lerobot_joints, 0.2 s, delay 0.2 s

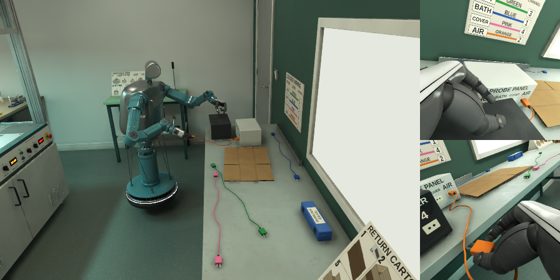R joints 18 58 -43 141 -18 -73 144, 482 -231 37, 68 49 -54, 58 -81 0, 10, tips 18 29 125, 16 64 125, 7 45 63. L joints 72 6 -43 76 39 -52 75, 692 -73 181, 11 -84 -53, -99 -13 0, 12, tips 15 -27 124, 15 -67 126, 7 -43 74. Torso joints 203. Base. Camera 1035 -2193 867, -19 90 -39, 98 18 -5
{"right_j1.pos": 18.0, "right_j2.pos": 57.9, "right_j3.pos": -42.8, "right_j4.pos": 141.0, "right_j5.pos": -18.1, "right_j6.pos": -73.5, "right_j7.pos": 144.4, "right_grip.pos": 10, "right_thumb_x.pos": 17.6, "right_thumb_y.pos": 29.4, "right_thumb_z.pos": 124.5, "right_index_x.pos": 15.9, "right_index_y.pos": 63.9, "right_index_z.pos": 125.5, "right_middle_x.pos": 6.7, "right_middle_y.pos": 44.7, "right_middle_z.pos": 62.8, "left_j1.pos": 72.3, "left_j2.pos": 6.1, "left_j3.pos": -43.1, "left_j4.pos": 76.2, "left_j5.pos": 39.2, "left_j6.pos": -52.4, "left_j7.pos": 74.6, "left_grip.pos": 13, "left_thumb_x.pos": 14.8, "left_thumb_y.pos": -27.5, "left_thumb_z.pos": 124.3, "left_index_x.pos": 15.0, "left_index_y.pos": -66.6, "left_index_z.pos": 125.6, "left_middle_x.pos": 6.5, "left_middle_y.pos": -43.2, "left_middle_z.pos": 74.5, "t1.pos": 202.6, "forward.pos": 0.0, "left.pos": 0.0, "turn_left.pos": 0.0}

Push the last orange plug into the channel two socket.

{"right_j1.pos": 18.0, "right_j2.pos": 58.0, "right_j3.pos": -42.7, "right_j4.pos": 141.0, "right_j5.pos": -18.0, "right_j6.pos": -73.5, "right_j7.pos": 144.4, "right_grip.pos": 0, "right_thumb_x.pos": 19.3, "right_thumb_y.pos": 46.3, "right_thumb_z.pos": 119.5, "right_index_x.pos": 18.1, "right_index_y.pos": 47.9, "right_index_z.pos": 120.3, "right_middle_x.pos": 6.7, "right_middle_y.pos": 44.7, "right_middle_z.pos": 63.0, "left_j1.pos": 72.3, "left_j2.pos": 6.0, "left_j3.pos": -43.1, "left_j4.pos": 76.2, "left_j5.pos": 39.2, "left_j6.pos": -52.3, "left_j7.pos": 74.6, "left_grip.pos": 13, "left_thumb_x.pos": 14.5, "left_thumb_y.pos": -27.7, "left_thumb_z.pos": 124.4, "left_index_x.pos": 14.9, "left_index_y.pos": -67.0, "left_index_z.pos": 125.3, "left_middle_x.pos": 6.5, "left_middle_y.pos": -43.2, "left_middle_z.pos": 74.7, "t1.pos": 202.6, "forward.pos": -5.7, "left.pos": 87.3, "turn_left.pos": -4.6}
